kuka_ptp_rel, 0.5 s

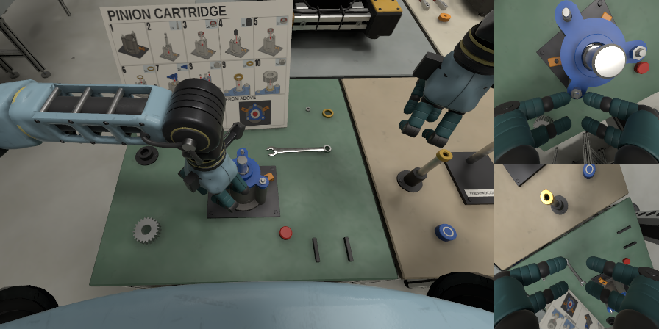R joints 93 78 -76 125 101 -103 -100, 372 -296 217, 0 0 -100, -86 51 0, 22, tips 19 -19 109, 19 19 109, -19 19 109, -19 -19 109. L joints 81 32 -88 129 -97 93 -31, 312 53 103, 0 0 -100, -60 -80 0, 14, tips 19 15 109, 19 -15 109, -19 -14 109, -19 14 109. Torso joints 662. Base. Camera 119 -3 545, 49 -1 -87, -3 -100 0

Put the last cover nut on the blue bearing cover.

R: PTP_REL {A1 -6.19, A2 -13.90, A3 -4.06, A4 -13.32, A5 -8.71, A6 6.32, A7 -12.40}
R: GRIP(21.2)
L: PTP_REL {A1 3.41, A2 17.52, A3 7.37, A4 4.56, A5 8.72, A6 3.69, A7 -12.70}
L: GRIP(13.5)
